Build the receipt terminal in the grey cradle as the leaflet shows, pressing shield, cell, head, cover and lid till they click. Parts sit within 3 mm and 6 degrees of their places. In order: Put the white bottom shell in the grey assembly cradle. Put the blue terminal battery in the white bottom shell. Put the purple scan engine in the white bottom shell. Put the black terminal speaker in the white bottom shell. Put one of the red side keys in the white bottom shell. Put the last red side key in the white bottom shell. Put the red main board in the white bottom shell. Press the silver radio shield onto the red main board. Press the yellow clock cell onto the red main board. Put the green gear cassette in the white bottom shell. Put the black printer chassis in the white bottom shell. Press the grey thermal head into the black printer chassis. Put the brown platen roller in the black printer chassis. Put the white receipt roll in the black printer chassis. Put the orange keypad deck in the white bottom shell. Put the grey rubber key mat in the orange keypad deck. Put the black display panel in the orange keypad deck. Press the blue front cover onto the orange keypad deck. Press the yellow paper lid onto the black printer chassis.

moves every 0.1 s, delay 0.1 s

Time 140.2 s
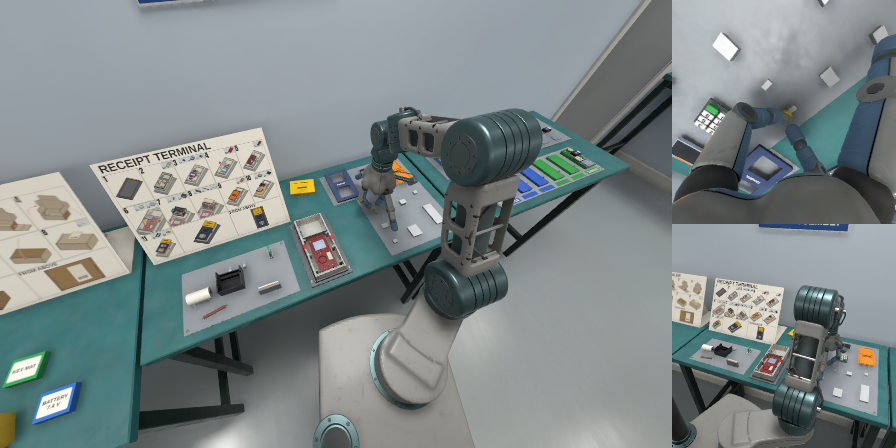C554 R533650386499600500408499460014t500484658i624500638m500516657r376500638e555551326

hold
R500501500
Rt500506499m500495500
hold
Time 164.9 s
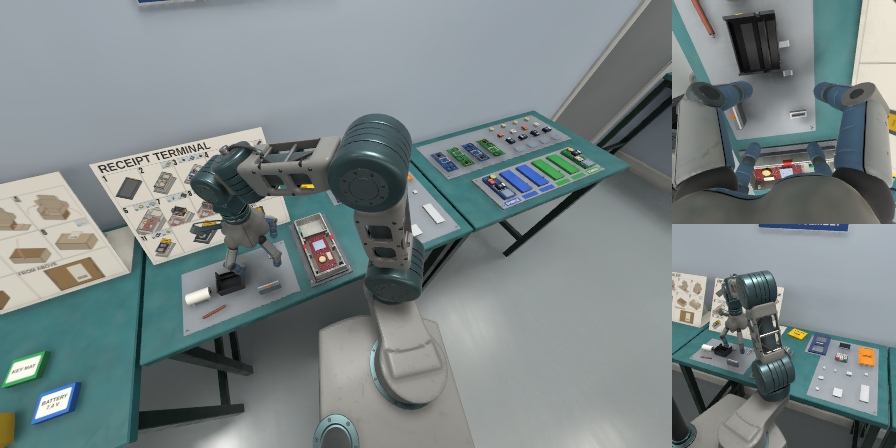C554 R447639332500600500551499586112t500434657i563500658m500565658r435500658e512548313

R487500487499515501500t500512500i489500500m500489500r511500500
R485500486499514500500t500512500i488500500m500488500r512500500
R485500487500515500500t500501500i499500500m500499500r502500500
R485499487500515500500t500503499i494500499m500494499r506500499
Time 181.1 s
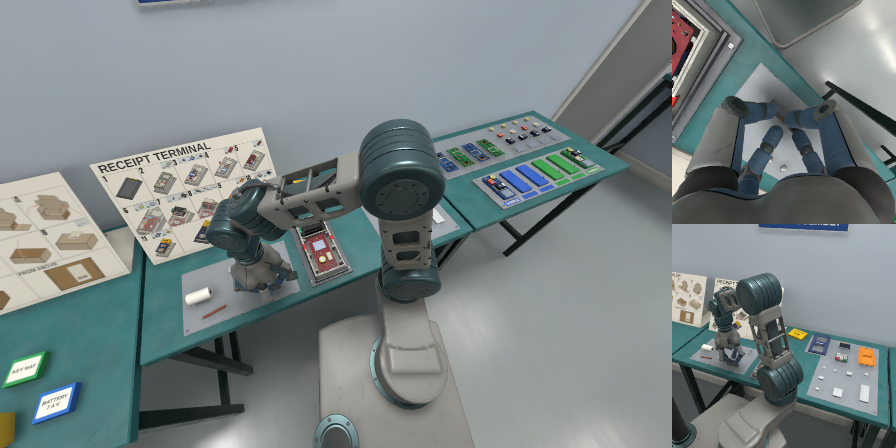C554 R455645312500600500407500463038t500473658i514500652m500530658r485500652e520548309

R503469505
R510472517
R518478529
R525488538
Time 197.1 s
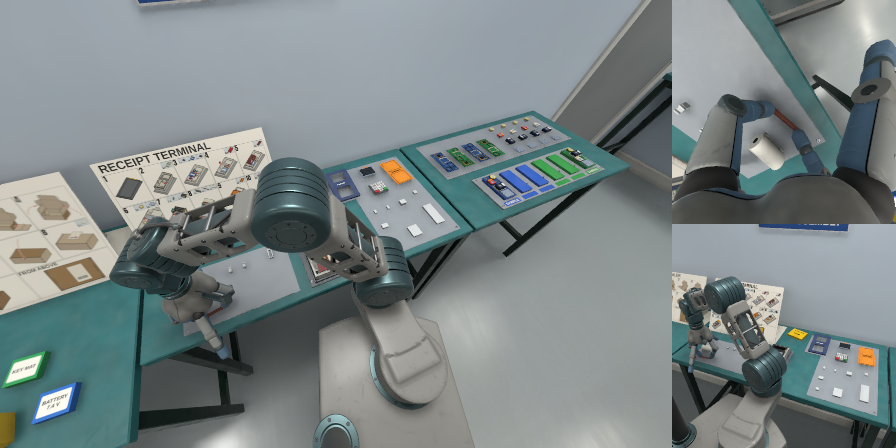C554 R421652297500600500416500446041t500470658i618500643m500529657r382500643e486557302

Ri493500505r507500505
R500496500i493500505r507500505
R500488500i493500505r507500505
R501477500i493500504m500492497r507500504
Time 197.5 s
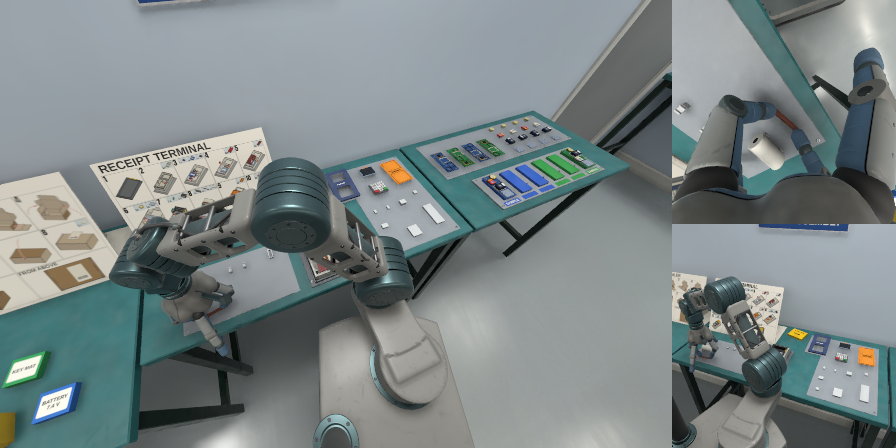C554 R421651297500600500416500446037t500472657i610500649m500528657r390500649e486557302

R502470501i493500504
R508469508500501500500
R518473519500502500500i495500503r504500502
R528481529500502500500
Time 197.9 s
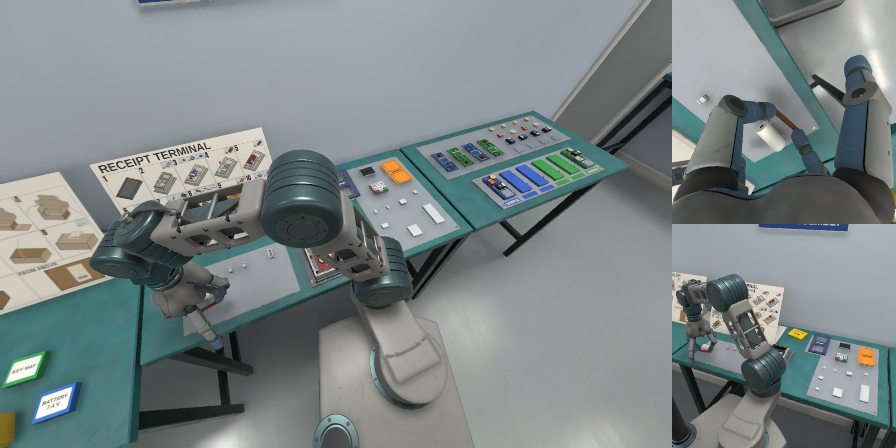C554 R422640298500600500416500446037t500472657i602500654m500528657r397500653e491554303

R534491535500503500500r504500502
R536498537500503500500
R537500538500503499500
R538500538500503499500
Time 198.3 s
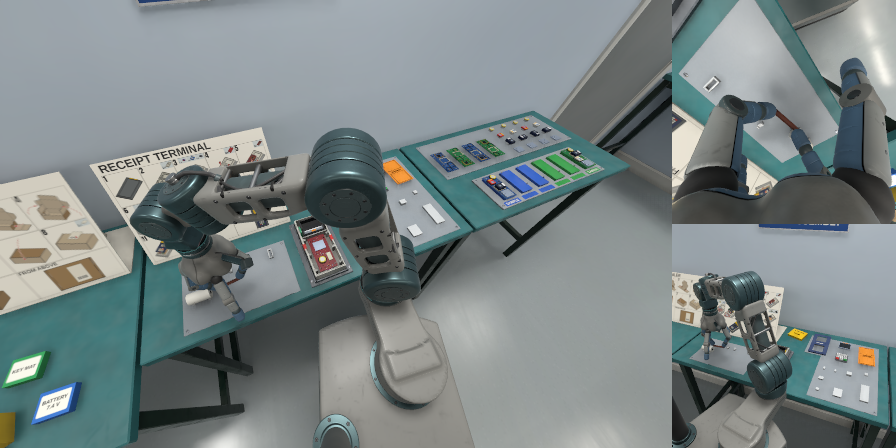C554 R435635312499600500413499450037t500472657i599500656m500528657r401500655e505550308

R537500538500503500500
R537500538500503500500
R537500537500503499500
R537500537500503499500
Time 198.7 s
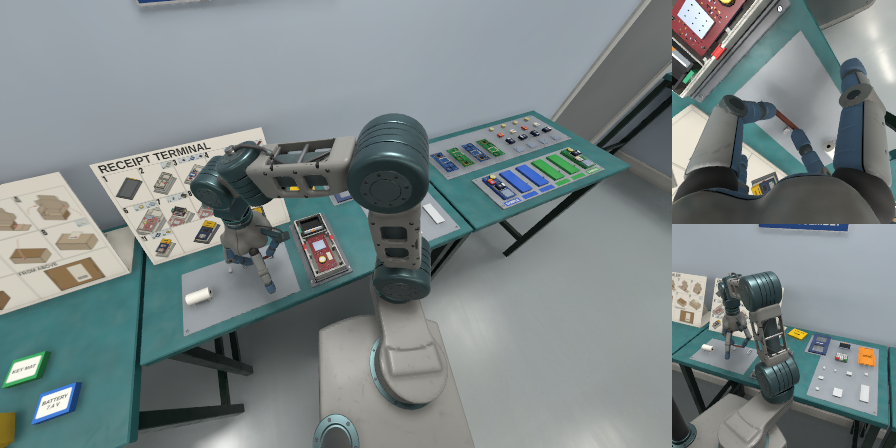C554 R451635329499600500411499454037t500472657i599500656m500528657r401500655e519548312

R537500538500503499500
R537500538501503500500
R537500537501503500500
R535501535500503500500
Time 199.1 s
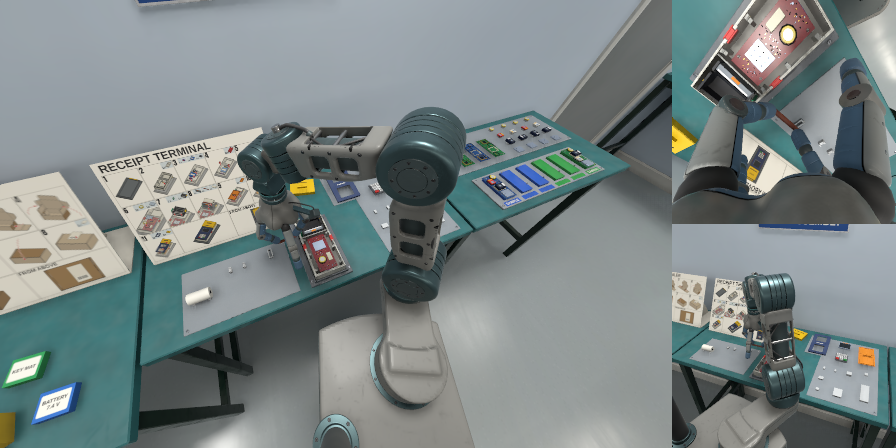C554 R467635345500600500409499457037t500472657i599500656m500528657r401500655e529547315

R531504533500503499500
R522508524
R511512512501501500500
R504511503
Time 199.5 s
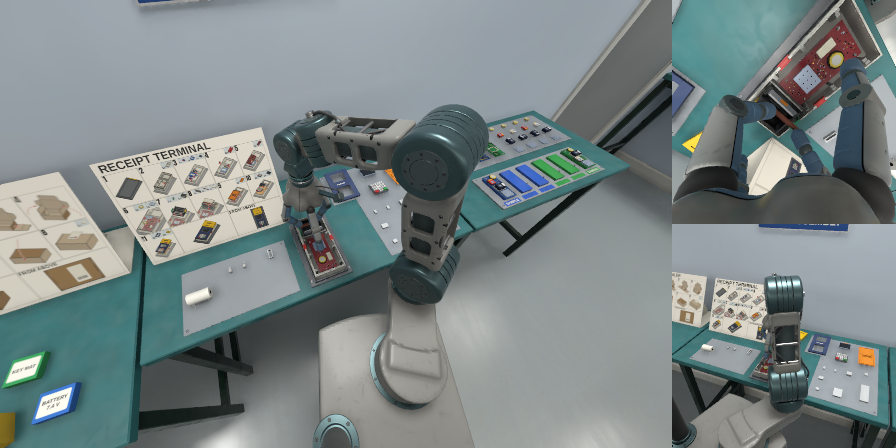C554 R480637358500600499408500461037t500472657i599500656m500528657r401500655e534547317

R501506500
R500502500
hold
hold
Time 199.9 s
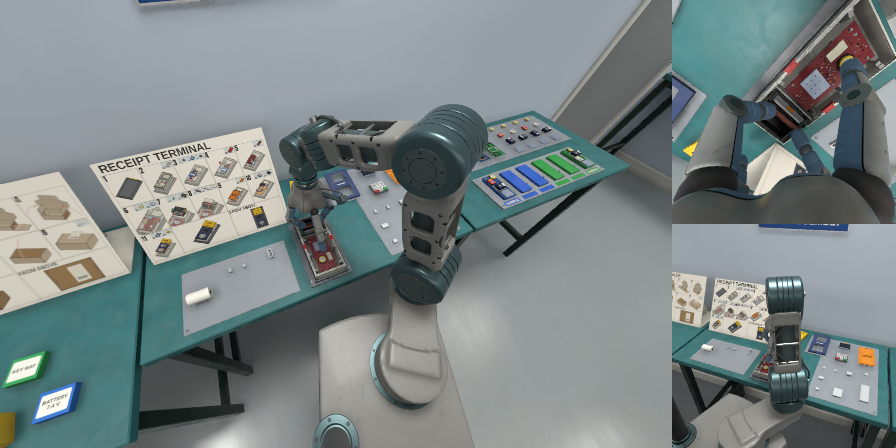C554 R481640359500600500408500461037t500472657i599500656m500528657r401500655e534547318

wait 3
R500501500
R501502500
R501503500
R501504500
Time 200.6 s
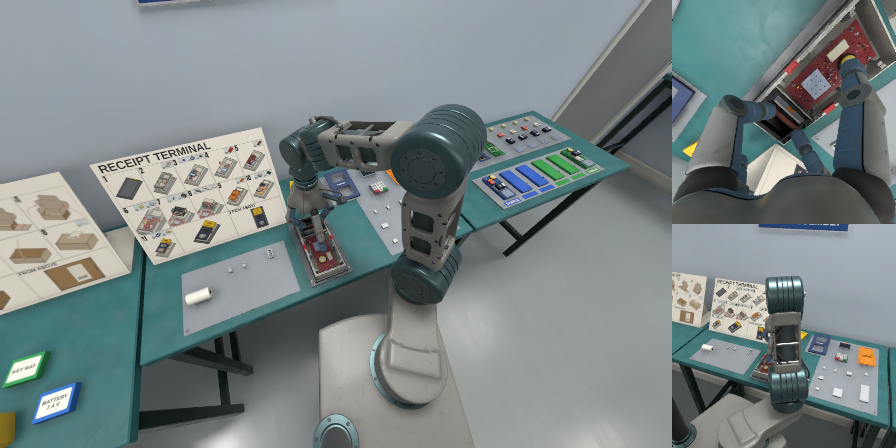C554 R482641359500600500408500461037t500472657i599500656m500528657r401500655e534548318

R500504500e501503503
R500504500
R501503500
hold
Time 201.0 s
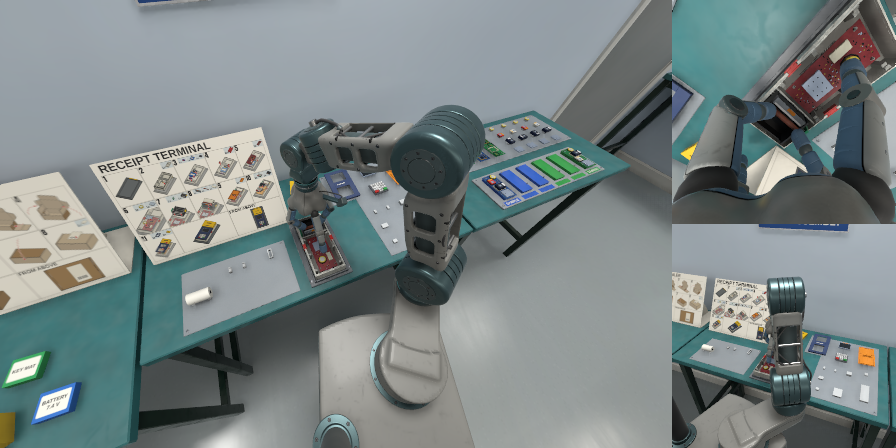C554 R482642360500600500408500461037t500472657i599500656m500528657r401500655e534548319

hold
hold
Rt500504498i503500498m500493497r499500499
Rt500501499i511500493m500498498r489500493
Rt500497501i521500486m500503500r485500491
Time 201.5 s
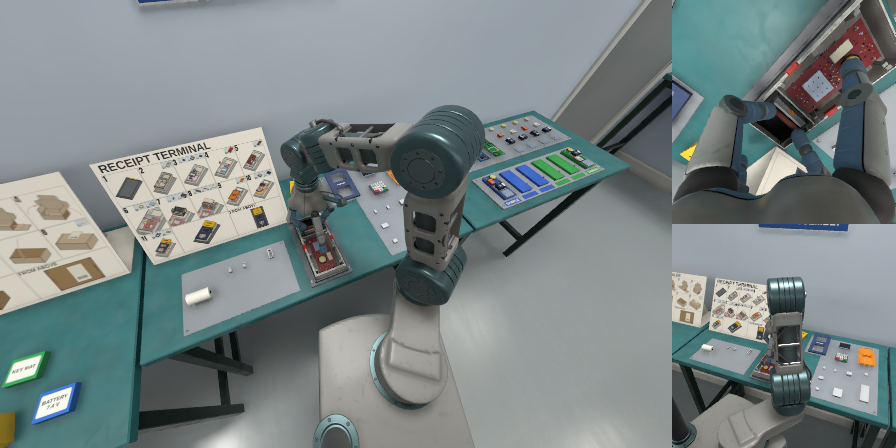C554 R482643360500600500408500461037t500472657i601500655m500528657r401500655e534548319

Rt500495501i518500487m500505501r480500487
Ri514500490m500505501r483500488
Ri508500493
Rm500501500
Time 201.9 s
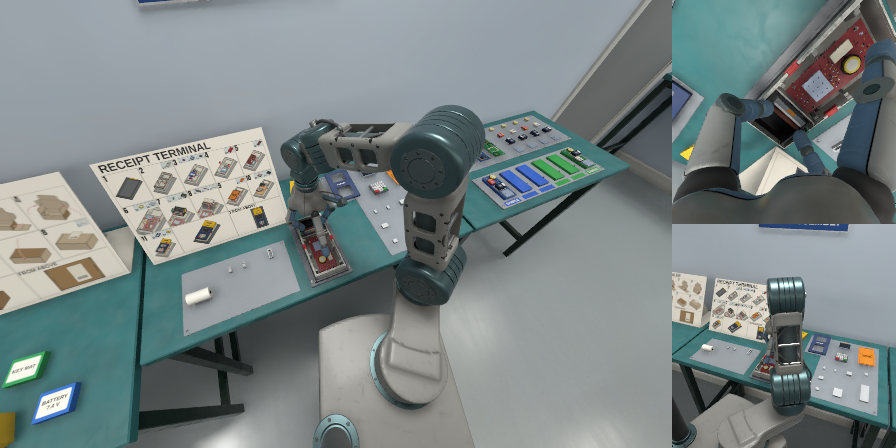C554 R482643360500600500408500461046t500468658i621500641m500532657r379500641e534548319

hold
hold
R501496500
R501493500
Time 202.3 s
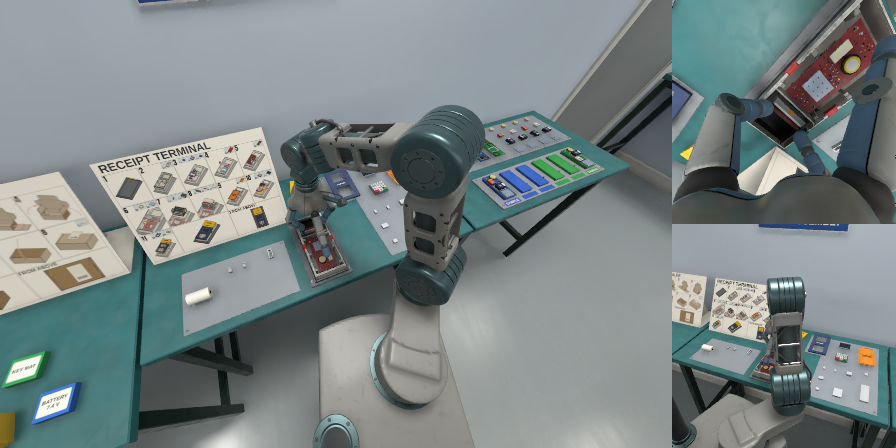C554 R482643360500600500408500461047t500467658i624500638m500533657r376500638e534548319

R500494500
hold
hold
hold
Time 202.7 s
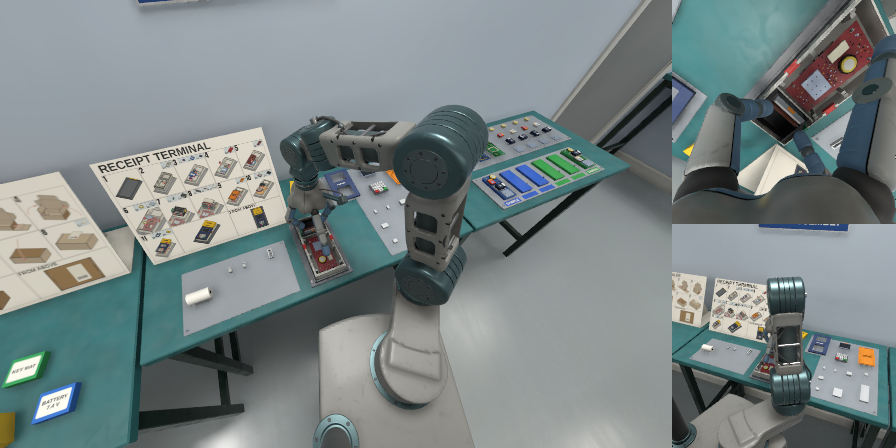C554 R482641360500600500408500461047t500467658i625500638m500533657r376500638e535548318

Rt500497501i498500502m500503501r501500501
Rt500483505i491500508m500518505r508500507
Rt500464505i481500514m500539505r519500514
Rt500453500i474500516m500551500r526500516
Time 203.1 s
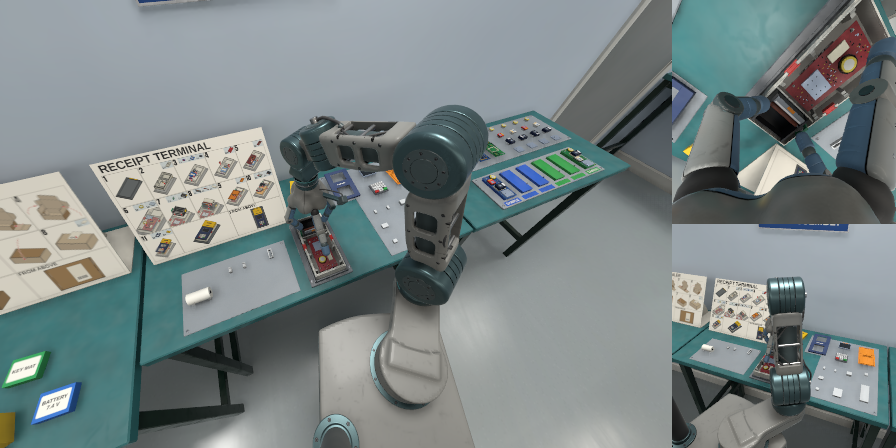C554 R482641360500600500408500461068t500456661i619500642m500543661r381500642e535548318

Rt500459495i478500512m500543495r522500512
Rt500475494m500526494
Rt500489497i494500503
hold
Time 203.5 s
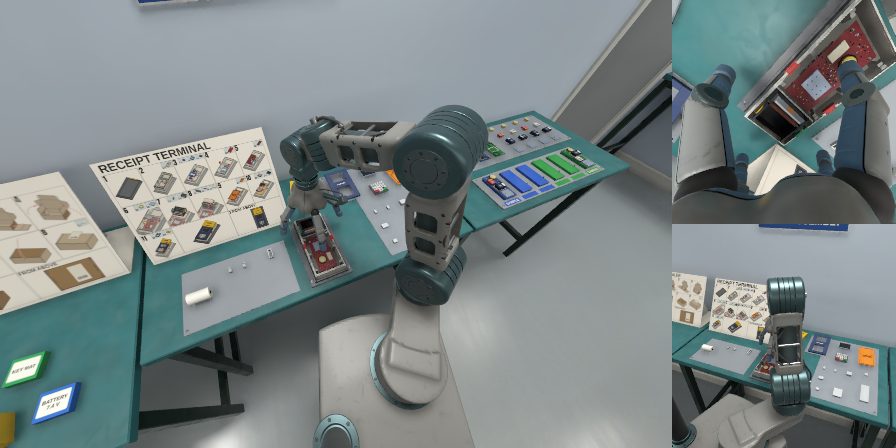C554 R482641360500600500408500461161t500408658i595500657m500591658r405500657e535548318

hold
R497498498t500503501i495500502m500496502r505500502
R493496495t500506502i491500503m500491503r510500504
R488497491t500501500i498500500m500498500r502500501
R484498488t500502500i496500501m500496501r505500501
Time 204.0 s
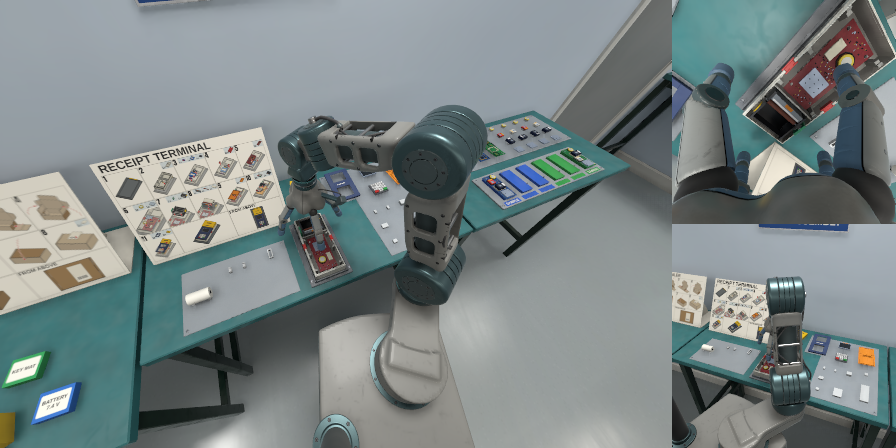C554 R480640359500600500408500461161t500409659i590500659m500589659r410500659e534548318

R481499487t500502499i500500498m500500498r500500498
R480500486t500508499i493500498m500494498r506500498
R479500485t500501500i499500500m500499500r500500499
R479500485t500504501i493500502m500493502r506500502
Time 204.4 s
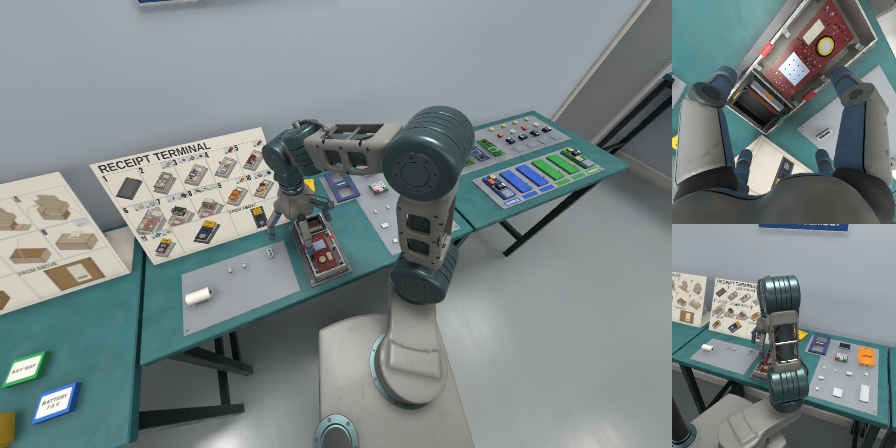C554 R473639353500600500408500461153t500414658i586500658m500585658r414500658e530548318

R479500485t500504499i497500499m500497499r504500499
R479500485t500509499i492500499m500492499r509500499
R479500485t500509499i493500498m500493498r508500498
R479500485t500502500i498500500m500498500r502500500
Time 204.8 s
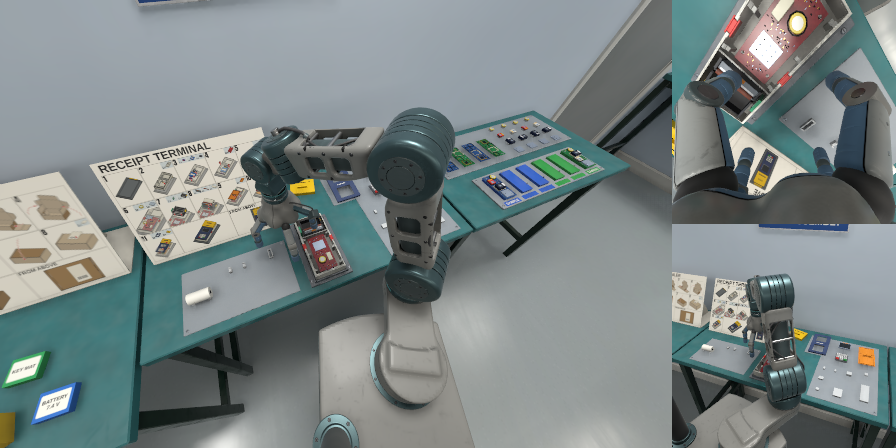C554 R464639347500600500408500461141t500420658i580500658m500579658r420500658e524548317

R480500485t500506501i492500501m500492501r508500501
R480500485t500505500i491500500m500496500r505500500
R479500485t500499500i501500500m500501500r500500499
R479500486t500503500i497500500m500495500r505500500
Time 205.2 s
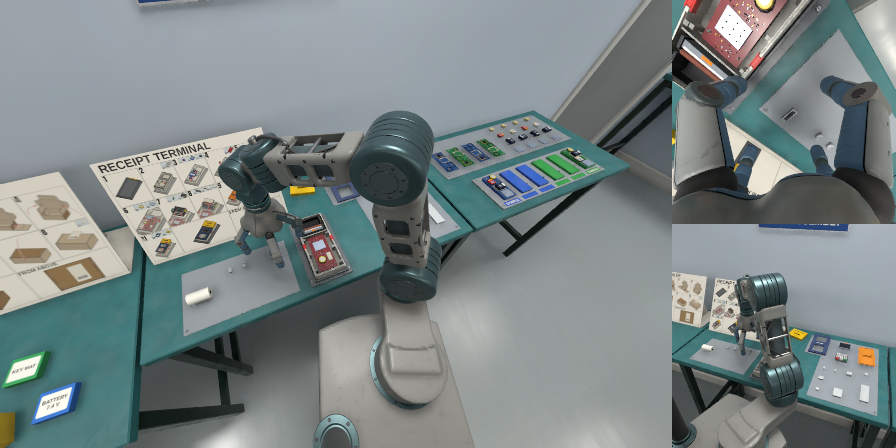C554 R455639340500600500408500461126t500428658i571500658m500572658r428500658e518549316

R480500486t500504499i497500499m500497499r504500499
R479500485t500510499i491500499m500490499r511500500
R479500485t500511500i490500500m500490500r511500500
R479500485t500502500i498500500m500497500r504500500
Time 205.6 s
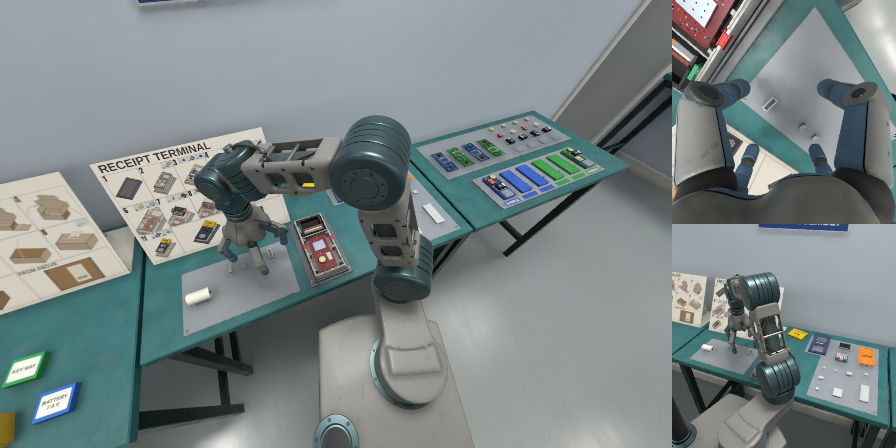C554 R446639334500600500408500461117t500432657i567500658m500568658r433500657e511550315

R480500485t500506500i492500500m500492500r509500500
R479499485t500510500i491500500m500491500r509500500
R479500485t500511500i489500500m500489500r505500500
R479500485t500509500i491500500m500491500r505500500
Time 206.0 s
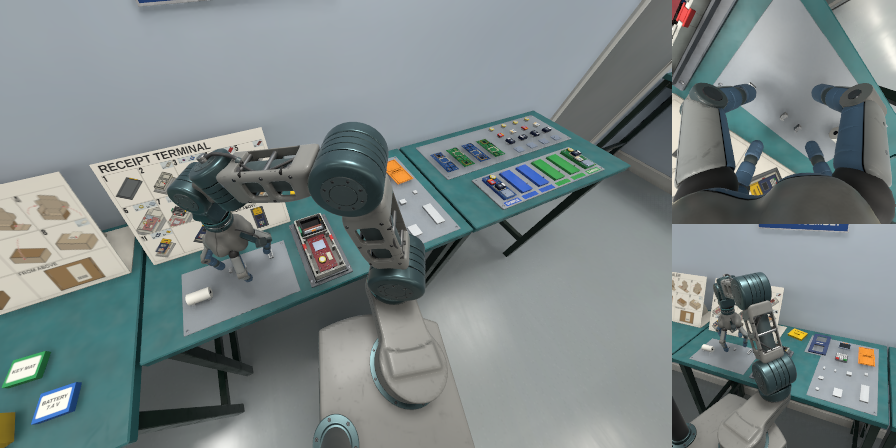C554 R438639328500600500408500461102t500440657i560500658m500560658r442500658e504552313

R479500486i495500500m500495500r505500500
R480500486t500505500i495500500m500495500r510500500
R480500485t500505500i494500500m500495500r505500500
R479500485t500505500i494500500m500494500r505500500
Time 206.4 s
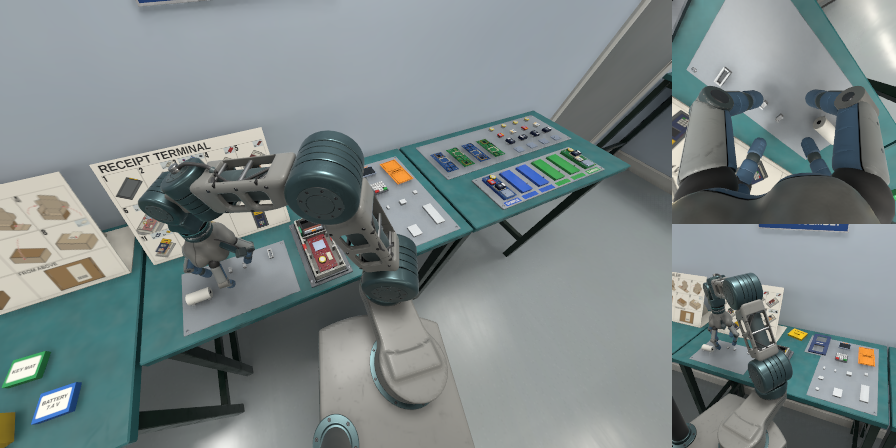C554 R428639321500600500408500461080t500451657i550500658m500550658r450500658e496554311

R479500485t500505500i494500500m500494500r506500500
R479500485t500505500i494500500m500494500r511500500
R480500485t500505500i494500500m500494500r506500500
R480500486t500505500i494500500m500494500r506500500
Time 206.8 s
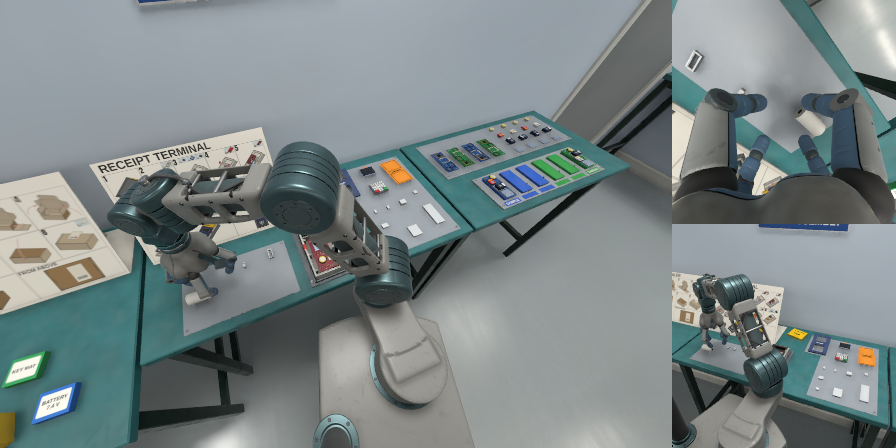C554 R420639315500600500408500461068t500457658i544500658m500544658r456500658e488556308

R481500487t500505500i494500500m500494500r506500500
R483500488t500505500i494500500m500494500
R488500491t500505500i495500500m500495500r504500500
R492500494t500503499i494500498m500495498r505500498
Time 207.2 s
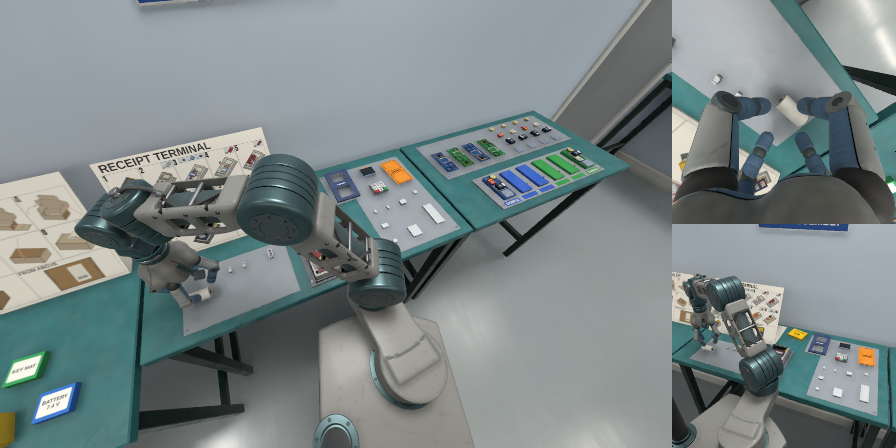C554 R410639309500600500408500461053t500464657i536500658m500536658r466500658e481558306

Rt500501500i498500500m500499500r501500500
R499500499t500501500m500499500
R500499500
hold
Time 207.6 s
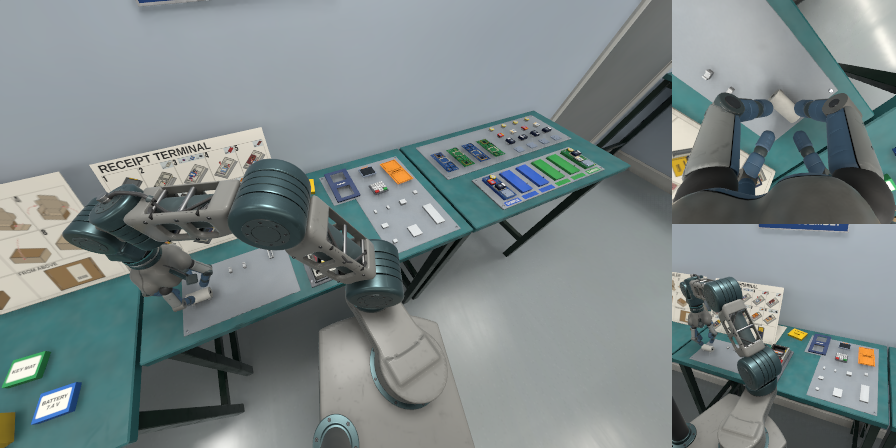C554 R408640307500600500408500461047t500467657i532500658m500533657r468500657e479559305

hold
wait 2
R501509499
R502517499
R502518499
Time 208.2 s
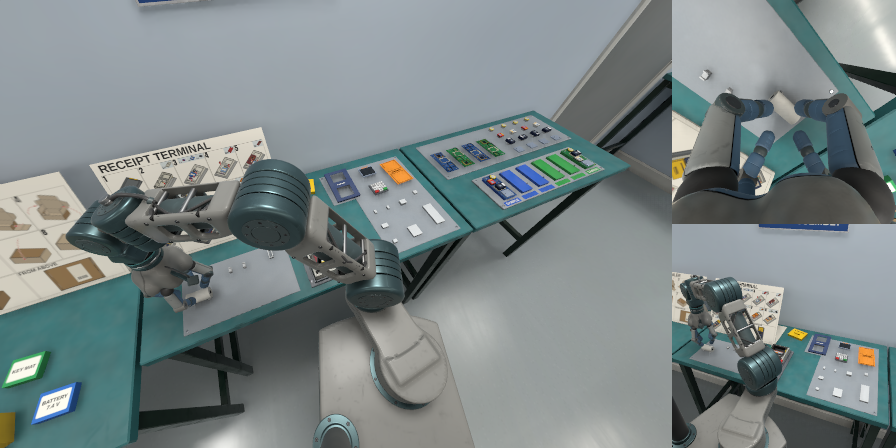C554 R408642307500600500408500461045t500468657i532500658m500532657r468500658e479559305

R501513500
R500507500
R500502500
hold
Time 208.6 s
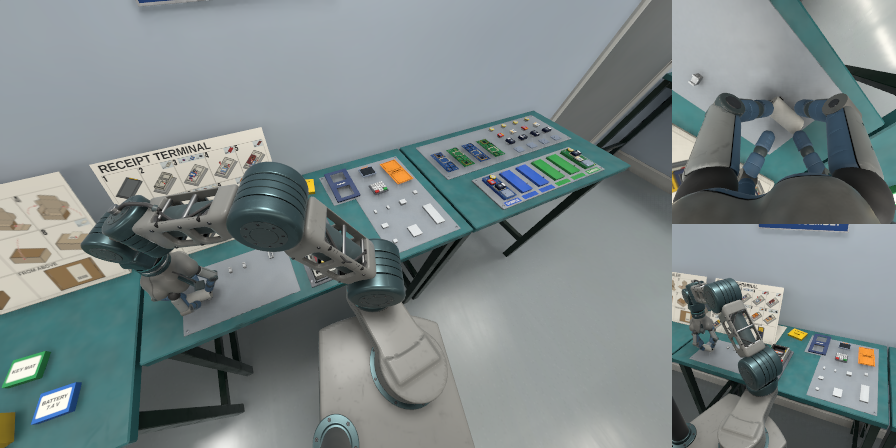C554 R409647307500600500408500461045t500468657i532500658m500532657r468500658e478560305

Rt500504500i494500500m500495500r506500500
hold
Rt500505500i494500500m500495500r506500500
Rt500505500i495500500m500495500r505500500
Rt500505500m500495500r504500500
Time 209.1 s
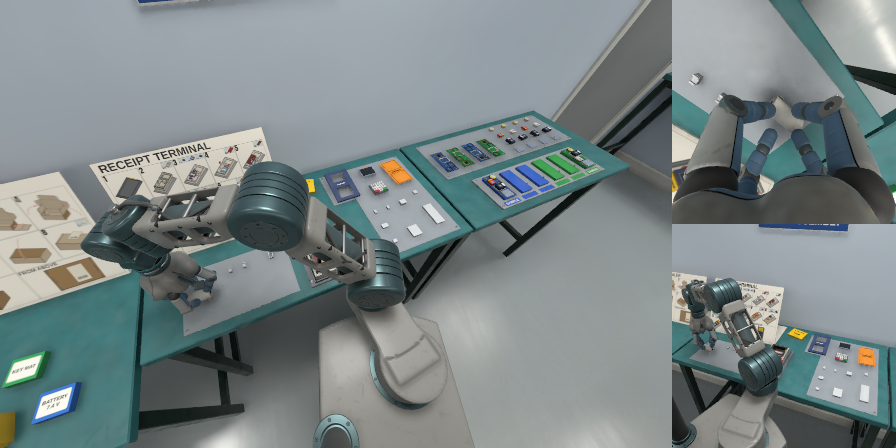C554 R409646307500600500408500461038t500472657i527500658m500528657r473500658e478560305

Rt500502499i496500498m500496498r504500498
Rt500506497i491500496m500490496r508500496
Rt500509495i487500493m500484492r513500493
Rt500510495i488500494
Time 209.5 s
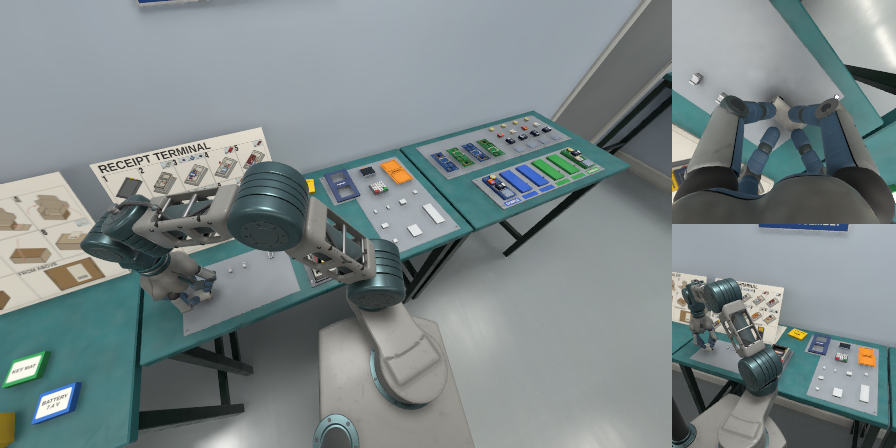C554 R409646307500600500408500461037t500473658i519500655m500528658r481500655e478560305

Ri493500497m500484493
Rt500510496i498500499r502500499
hold
hold
R500492500
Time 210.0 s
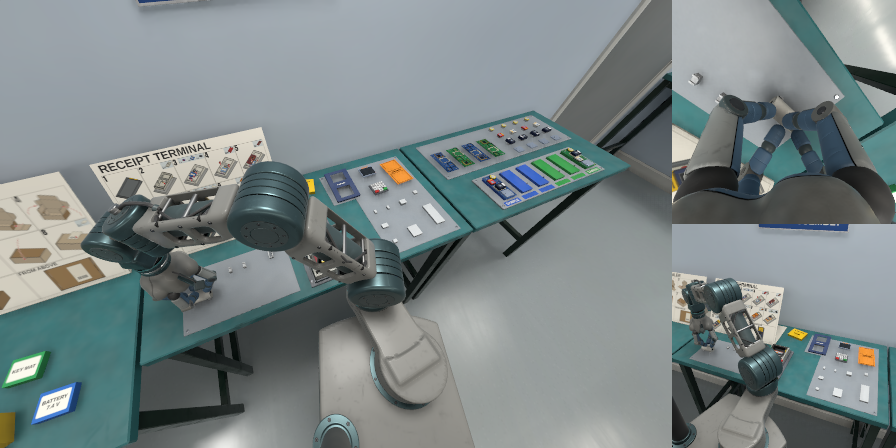C554 R409646307499600500408500461037t500472657i510500651m500528657r489500651e478560305

R501482500
R502472501
R506468505
R518472515
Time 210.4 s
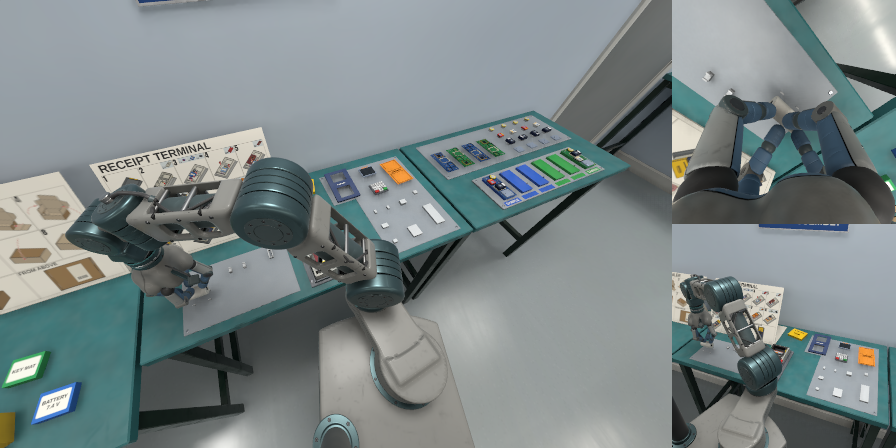C554 R409638307500600500408500461037t500472657i510500651m500528658r489500651e480559305

R530480525
R538489531
R541496533
R542500534
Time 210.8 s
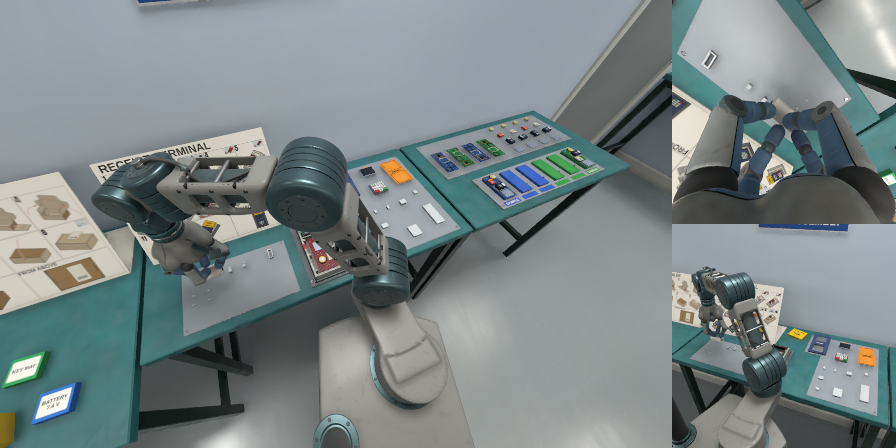C554 R422631318499600500408500461037t500472657i510500651m500528658r489500651e491554308

R543500535
R542500534
R542500534
R542500534
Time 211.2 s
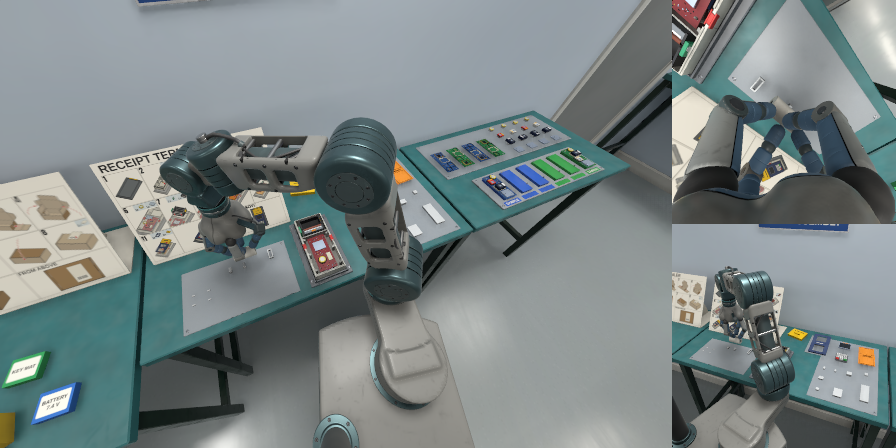C554 R438631331499600500408499461037t500472657i510500651m500528658r489500651e507550313

R542499534500500499500e530499509
R542499534
R542500534
R542500534
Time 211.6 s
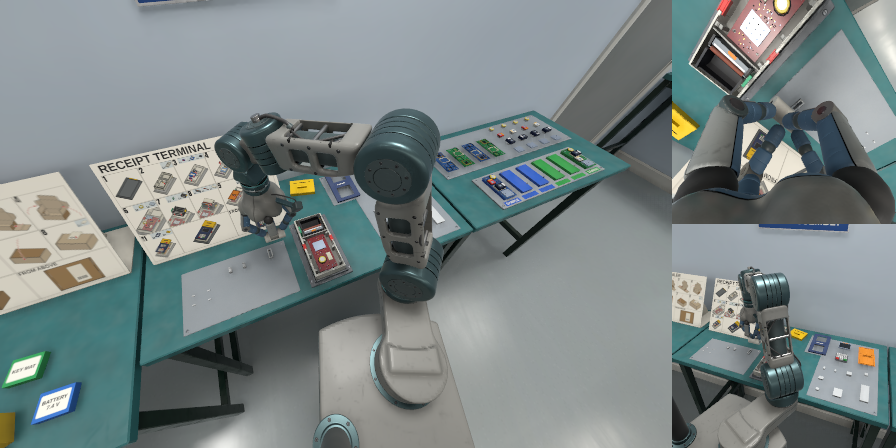C554 R459631347500600500408500461037t500472657i510500651m500528658r489500651e520549317

R541500534
R539503532
R532506527
R520510516
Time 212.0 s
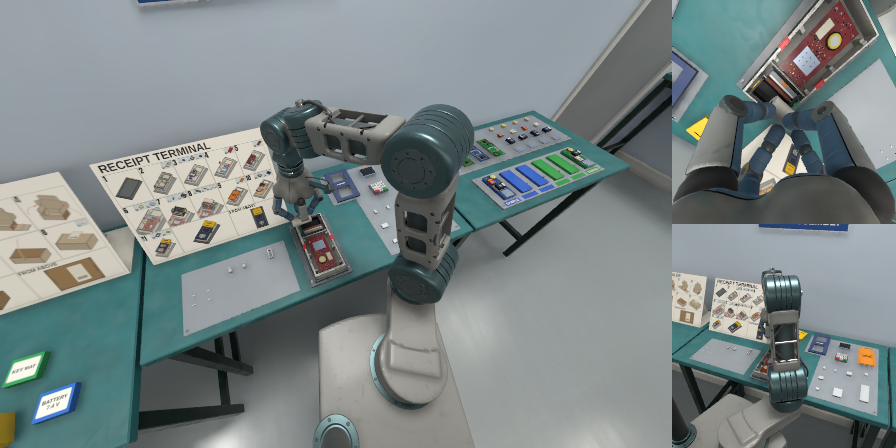C554 R476632361500600500408500461037t500472657i510500651m500528658r489500651e531548319

R508512506
R501509501
R500504500
hold
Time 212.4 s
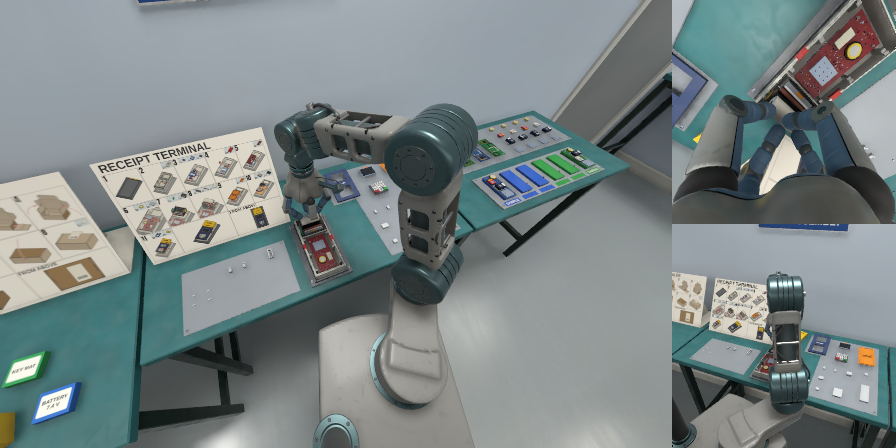C554 R479636364500600500408500461037t500472657i510500651m500528658r489500651e532548320

hold
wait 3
R500501500
R500503501
R500505501500501500500
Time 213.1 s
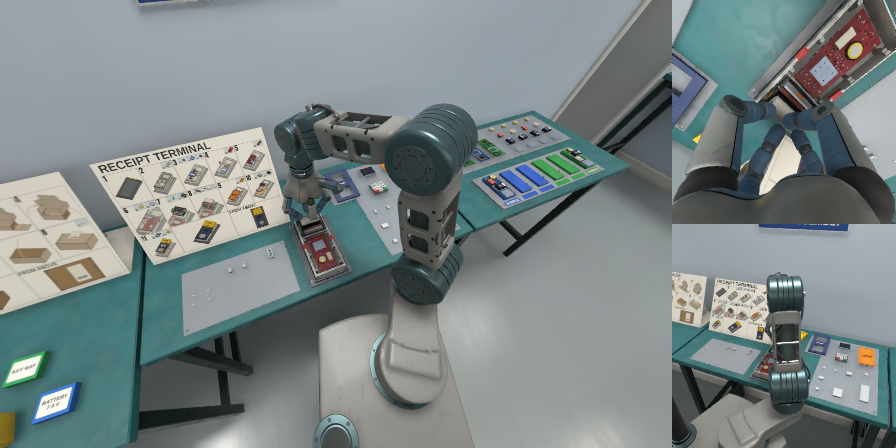C554 R479636364500600500408500461037t500472657i510500651m500528658r489500651e532549320

R500506501
R500506500
R500505500
R500505500
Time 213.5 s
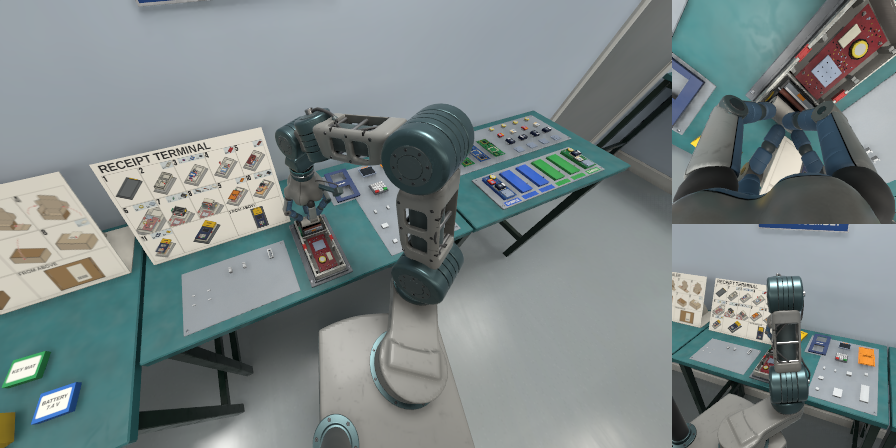C554 R479639365500600500408500462037t500472657i510500651m500528658r489500651e531549321

R500506500
R500506500
R500505500
R500505500
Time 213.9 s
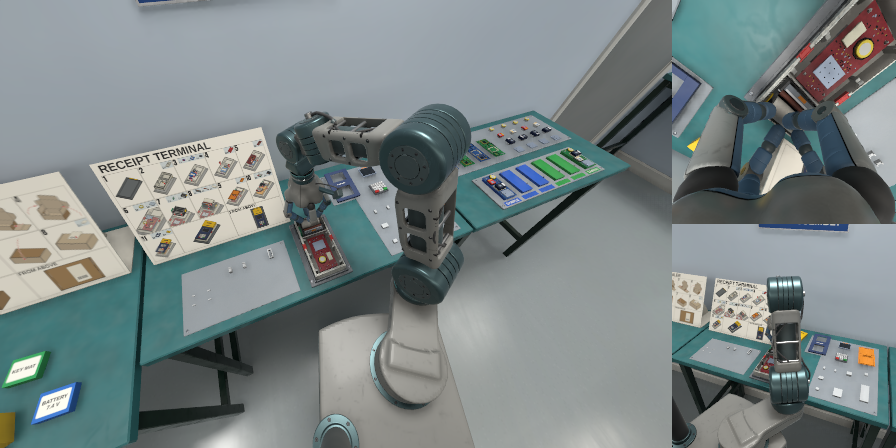C554 R479641365500600500408500462037t500472657i510500651m500528658r489500651e531549322

R500505499
R500504499
R500502500
hold
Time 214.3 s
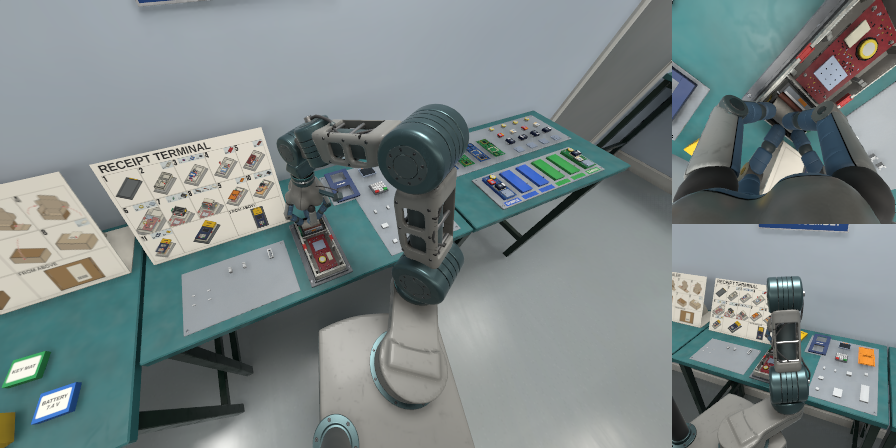C554 R479643365500600500408500462037t500472657i510500651m500528658r489500651e530549322

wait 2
Rt500507497i505500502m500489495r495500502
Rt500500499i515500505m500498498r486500505
Rt500496500i520500506m500504500r480500506
Rt500495501i517500505m500505501r484500505
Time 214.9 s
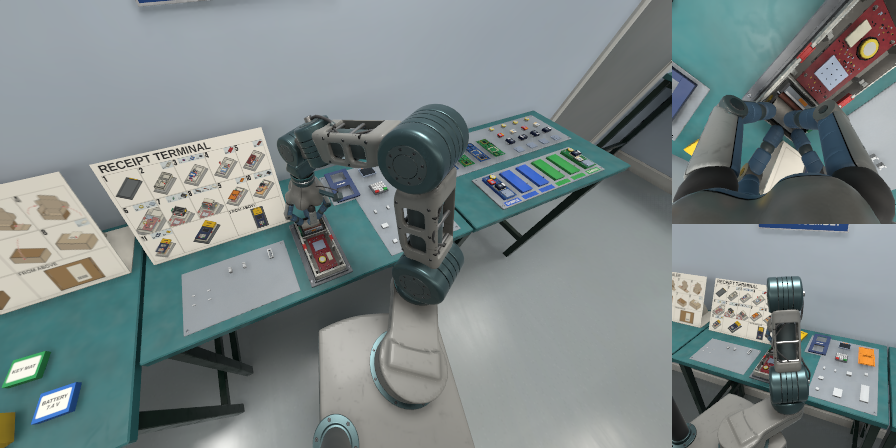C554 R479643365500600500408500462037t500472657i516500653m500528657r484500653e530549322

Ri510500502m500505501
Rr496500501
hold
hold
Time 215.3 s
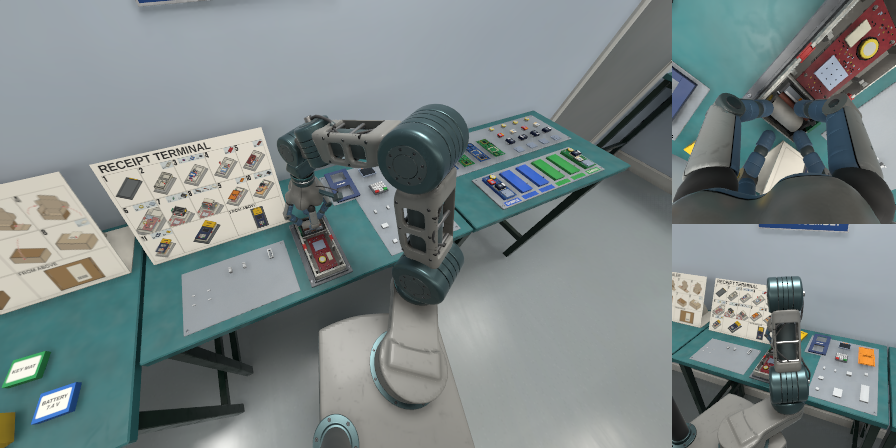C554 R479643365500600500408500462046t500468658i532500657m500532658r468500658e530549322

R505495504
R511491509t500501499i499500499m500498499r502500499
R522492518500499500500t500501500i499500500m500499500r501500500
R532496526m500499500r501500500
